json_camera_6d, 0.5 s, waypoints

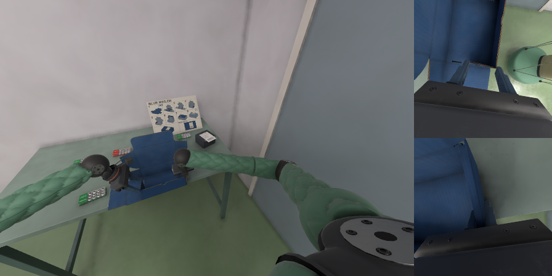R -143 216 823, -13 59 80, 92 -23 33, 9. L -343 229 679, 43 58 69, 33 61 -72, 58. Base. Camera 1527, 0 -81 -58
{"right": {"position": [-0.143, 0.216, 0.823], "rotation": [-0.376, -0.775, 0.508, 0.917, -0.231, 0.326], "gripper": 0.009}, "left": {"position": [-0.343, 0.229, 0.679], "rotation": [0.843, -0.533, -0.070, 0.327, 0.612, -0.720], "gripper": 0.058}, "base": [0.000, 0.000, 0.000]}

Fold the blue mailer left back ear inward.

{"right": {"position": [-0.142, 0.219, 0.826], "rotation": [-0.377, -0.779, 0.502, 0.916, -0.234, 0.325], "gripper": 0.007}, "left": {"position": [-0.418, 0.227, 0.694], "rotation": [0.900, -0.301, -0.317, 0.076, 0.822, -0.564], "gripper": 0.047}, "base": [0.000, 0.000, 0.000]}
